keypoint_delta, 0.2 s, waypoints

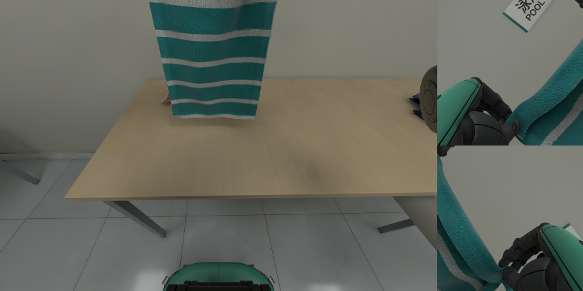R 96 -95 433, 0 76 65, -42 -58 69, 0, tips 14 45 122, 24 57 126, 3 61 127, -13 50 122, -27 52 109. L -135 -95 433, 0 76 65, -37 60 -71, 0, tips 20 -48 120, 15 -62 126, 3 -55 124, -13 -51 122, -28 -53 109. Base. Head 0 35. Camera 1196, 0 75 66, 100 0 0

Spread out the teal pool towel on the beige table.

R501500501500501500500501500t505528485i496480492m502485493r500500500l500500500 L502499501499501500499501500t500477487i504525491m501506497r500500500l500500500 B525457500
